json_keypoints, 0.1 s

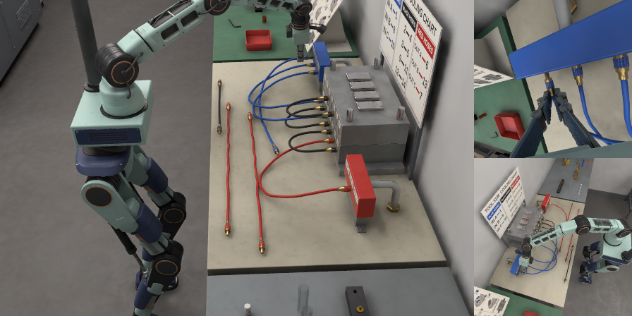R 639 439 93, 8 40 -91, 1 -92 -40, 9. Base. Camera 384 -1483 1095, 0 79 -61, 100 -2 -3
{"arm": {"points": [629.4, 391.6, 202.4, 638.8, 452.8, 98.6, 639.1, 426.1, 86.9]}, "base": [0.0, 0.0, 0.000]}

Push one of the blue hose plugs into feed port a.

{"arm": {"points": [638.2, 391.2, 202.1, 647.7, 448.2, 96.4, 647.9, 429.9, 88.4]}, "base": [0.1, 0.0, 0.000]}
